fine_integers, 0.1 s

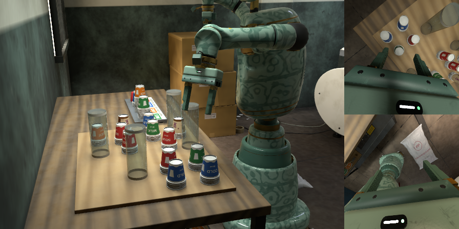R 350 -263 327, 0 0 -100, 0 -100 0, 110. L 213 741 207, 11 33 -94, 94 -34 -1, 69. Base. Camera 22 1720 519, 25 -92 -31, -97 -26 -2
34954,-26331,32684,31412,8,-18,11000,21279,74146,20668,-23788,-16655,-4187,6879,0,0,0

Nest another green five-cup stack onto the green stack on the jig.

34959,-26349,32675,31414,9,-16,11000,21310,74156,19529,-23788,-16654,-4186,6879,2,6,0
